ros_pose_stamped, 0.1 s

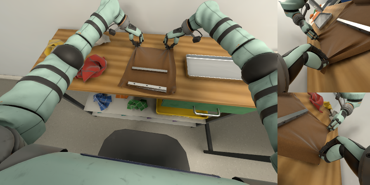R 641 -79 882, 0 2 -100, 19 98 2, 0, tips 13 35 102, 17 46 104, 3 45 103. L 641 100 882, 1 -2 -100, -10 99 -2, 0, tips 14 -35 102, 17 -47 104, 3 -47 104. Base. Head 8 55. Camera 147 10 1313, 43 8 -90, 14 -99 -2
right_pose: {position: {x: 0.6408, y: -0.0793, z: 0.8818}, orientation: {x: 0.096, y: 0.995, z: 0.012, w: 0.001}}
right_gripper: {position: 0.0000}
right_thumb: {thumb_x: 0.0126, thumb_y: 0.0350, thumb_z: 0.1024}
right_index: {index_x: 0.0170, index_y: 0.0460, index_z: 0.1044}
right_middle: {middle_x: 0.0033, middle_y: 0.0453, middle_z: 0.1035}
left_pose: {position: {x: 0.6413, y: 0.1003, z: 0.8819}, orientation: {x: -0.051, y: 0.999, z: -0.012, w: 0.003}}
left_gripper: {position: 0.0000}
left_thumb: {thumb_x: 0.0138, thumb_y: -0.0355, thumb_z: 0.1024}
left_index: {index_x: 0.0175, index_y: -0.0473, index_z: 0.1043}
left_middle: {middle_x: 0.0031, middle_y: -0.0473, middle_z: 0.1035}
base: {forward: 0.0000, left: 0.0000, turn_left: 0.000}
head: {pan: 0.138, tilt: 0.960}

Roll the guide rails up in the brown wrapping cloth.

right_pose: {position: {x: 0.6507, y: -0.0792, z: 0.8810}, orientation: {x: 0.144, y: 0.990, z: 0.012, w: 0.001}}
right_gripper: {position: 0.0003}
right_thumb: {thumb_x: 0.0139, thumb_y: 0.0416, thumb_z: 0.1002}
right_index: {index_x: 0.0173, index_y: 0.0407, index_z: 0.1021}
right_middle: {middle_x: 0.0034, middle_y: 0.0451, middle_z: 0.1034}
left_pose: {position: {x: 0.6482, y: 0.1008, z: 0.8810}, orientation: {x: -0.098, y: 0.995, z: -0.012, w: 0.003}}
left_gripper: {position: 0.0006}
left_thumb: {thumb_x: 0.0144, thumb_y: -0.0418, thumb_z: 0.1000}
left_index: {index_x: 0.0171, index_y: -0.0413, index_z: 0.1021}
left_middle: {middle_x: 0.0032, middle_y: -0.0460, middle_z: 0.1029}
base: {forward: -0.0001, left: 0.0001, turn_left: 0.000}
head: {pan: 0.141, tilt: 0.960}
